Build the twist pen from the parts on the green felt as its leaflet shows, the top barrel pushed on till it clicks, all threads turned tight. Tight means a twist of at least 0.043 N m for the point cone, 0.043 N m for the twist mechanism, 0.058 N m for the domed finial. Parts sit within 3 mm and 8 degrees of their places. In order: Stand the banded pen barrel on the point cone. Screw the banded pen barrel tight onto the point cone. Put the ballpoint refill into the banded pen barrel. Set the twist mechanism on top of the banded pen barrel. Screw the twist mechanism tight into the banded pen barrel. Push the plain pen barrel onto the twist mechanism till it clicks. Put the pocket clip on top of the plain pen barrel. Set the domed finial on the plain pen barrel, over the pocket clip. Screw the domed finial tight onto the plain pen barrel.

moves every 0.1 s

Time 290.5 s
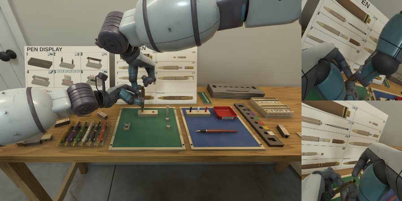C532 R493570386501600499559500581008t524538633i526579635m509554593e578493317 L492584387590542509514491401000t524457633i527429636m509445579e356559286 E500532

R501500501500466501500e539505491
R500500500500481501500
hold
hold
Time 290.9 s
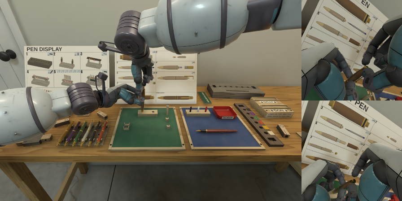C532 R493570386501600500530500595008t524538633i526579635m509554593e587494314 L492584387590542509514491401000t524457633i527429636m509445579e356559286 E500532

hold
R502500500i500499500
R502500499t500504501i500496500
Ri500495500
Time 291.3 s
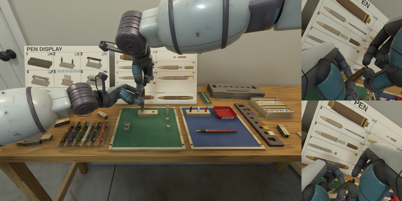C532 R493570386501600500531500595007t524539633i526578635m509554593e588494314 L492584387590542509514491401000t524457633i527429636m509445579e356559286 E500532

Rt500504500i500495500
Rt500503500i500495500
Rt500503500i500495500
Rt500503500i500495500
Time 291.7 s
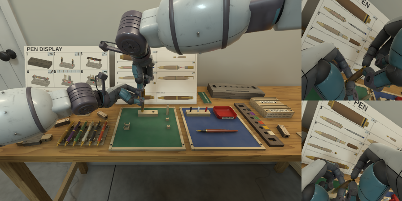C532 R493570386501600500531500595000t524543634i527572636m509554593e588494314 L492584387590542509514491401000t524457633i527429636m509445579e356559286 E500532

R500500500500502500500t500499499i500499499
R500500499500513500500t501506496i501493496m500500498
R499501499500526500500t502514492i503486491m500499496e474495506
R498500499500540500500t503519490i504482489
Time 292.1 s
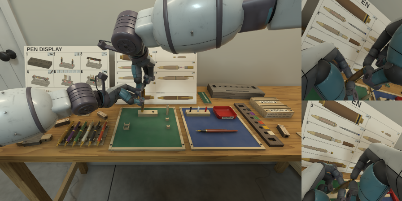C532 R493570386500600499546501589000t523544632i527570635m509554591e584493315 L492584387590542509514491401000t524457633i527429636m509445579e356559286 E500532

R498500499500549499500m500500496e448498511
R498501498500555499500t505519490i504481488m500500496
R498501498500555499500m500500496e448509511
R498501499500547499500t507519490m500500496
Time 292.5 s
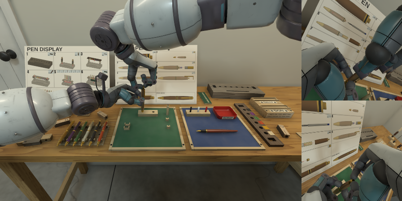C532 R493570385499600500593501538000t520545633i528570635m509554586e565495320 L492584387590542509514491401000t524457633i527429636m509445579e356559286 E500532

R498501500500537498500
R499501500499522498500m500500496
hold
R500501499500502500500
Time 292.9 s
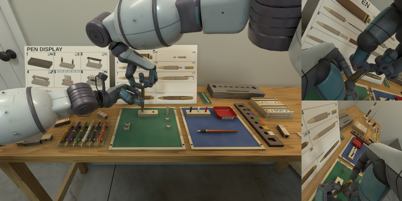C532 R493570385500600500600500504000t520545633i528569635m509554581e557498322 L492584387590542509514491401000t524457633i527429636m509445579e356559286 E500532

Rt509519490m500501498
hold
hold
Ri503482489m500501499
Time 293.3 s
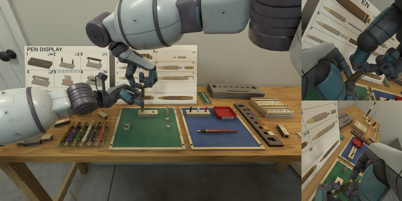C532 R492570385500600500600500504000t520545633i528569635m509555579e557498322 L492584387590542508513491401000t524457633i527429636m509445579e356559286 E500532

Rt504510495i501490495m500501500 Lt505486495i505520485
Rt499500500i500499500m500500501 Lt504489497i504518487
Rt500499500i500501500m500499501 Lt504490497i504516489
Rm500499500 Lt503491497i503514490
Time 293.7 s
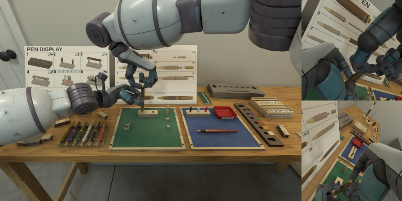C532 R492570385500600500600500504000t519544633i528570635m509555580e557498322 L492584387590542509514491401001t524458634i527429635m509445579e356559286 E500532

Rt501498500i500502500 Lt503491497i503513491
Ri500502500 Lt503492497i503512492
Rt501495500i500506500m500500501 Li502511493
Rt502492500i499511500m500500506 Lt502492498
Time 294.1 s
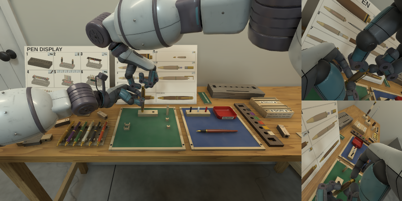C532 R492570385500600500600500504004t520540633i528575635m509554580e557498322 L492584387590542509514491401001t525458634i527429635m509445579e356559286 E500532

Rt503494501i498509500m500500507 Lt501493498
Ri499504500m500500508 Li502510494
Rt502499500i499500500m500500507
Rm500500506
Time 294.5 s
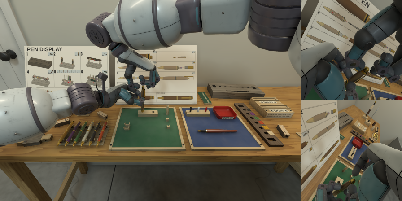C532 R492570385500600500600500504012t524536633i526581635m509554590e557498322 L492584387590543509514491401001t524459634i527429635m509445579e356559286 E500532

hold
hold
R500497501
R500492501
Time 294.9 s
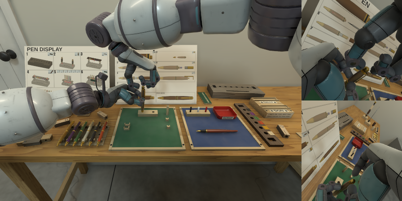C532 R492569385500600500600500504012t524535633i526581635m509554593e557498322 L492584387590543509514491401001t524459634i527429635m509445579e356559286 E500532

R501485500e500490496
R504479500e501487495
R513475500499495501500e515485493
R527474500496487502500e534484490
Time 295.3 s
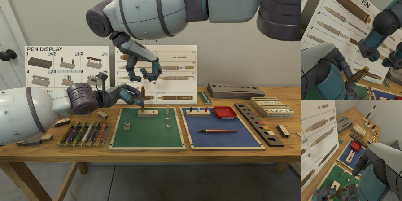C532 R494562385499600500600501506012t524535633i526581635m509554593e559494320 L492584387590542509514491401001t524459634i527429635m509445579e357559286 E500532

R534479500494477505500e549485488
R530490500492469507500
R522499500491464508500
R517503501491462508500e550507491
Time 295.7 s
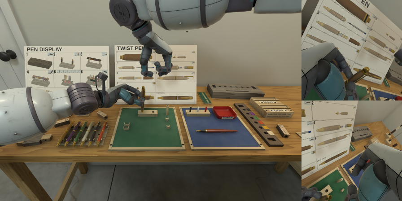C532 R506557385493599486587512549012t524535633i526581635m509554593e578491316 L492584387590543509514491401001t524459634i527429635m509445579e356559286 E500532

R516503501491462508500e546509491
R516502500492462508500e545512490
R517503499491462508500e544517490
R517503500491462509500e540519491
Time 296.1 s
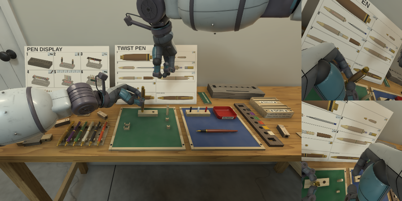C532 R513558384495596471548528583012t524535633i526581635m509554593e596496312 L492584387590543509514491401001t524459634i527429635m509445579e356559286 E500532

R517503501493462508500e538521491
R516503500496462508500e536522491
R516502498501461508500e537523489
R516502496505461508500e539524486
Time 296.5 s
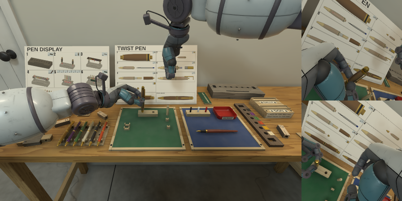C532 R520559383503595468496532595012t524535633i526581635m509554593e610504309 L492584387590542509514491401001t524459634i527429635m509445579e356559286 E500532

R516502496508462508500e541524482
R516502496508462508500e538525482
R517503496508462508500e534526483
R517503496509462508500
